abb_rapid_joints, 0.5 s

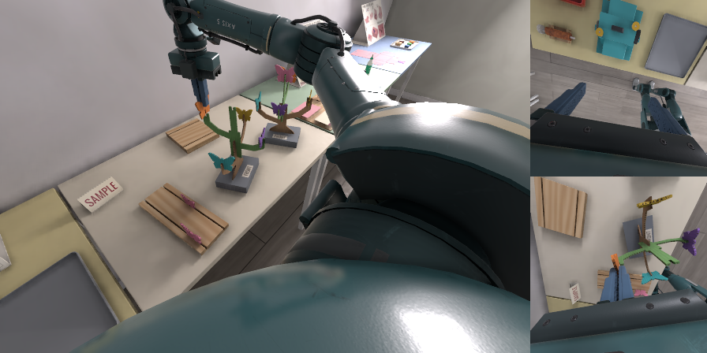R joints 95 49 -84 66 -91 99 83, 561 -377 276, 3 1 -100, -91 -42 -3, 4. L joints -1 118 11 94 119 -97 8, 368 475 393, 0 0 -100, 0 -100 0, 110. Torso joints 431. Base. Head -51 47. Camera 80 -62 558, 43 -53 -73, -77 -63 0
T_ROB_R: MoveAbsJ [95.4,49.0,-84.0,66.4,-90.7,98.7,83.0], vmax, fine, tool0;
T_ROB_R: g_MoveTo 3.5;
T_ROB_L: MoveAbsJ [-0.8,118.3,10.6,93.6,119.1,-96.8,8.3], vmax, fine, tool0;
T_ROB_L: g_MoveTo 110.0;
Set_torso [430.7];
Set_base [0.0,0.0,0.0];
Set_head [-50.6,47.0];

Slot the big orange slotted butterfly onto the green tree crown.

T_ROB_R: MoveAbsJ [94.0,49.3,-84.2,66.8,-91.0,97.3,83.5], vmax, fine, tool0;
T_ROB_R: g_MoveTo 0.0;
Set_base [0.0,-0.1,0.0];
Set_head [-50.5,47.0];
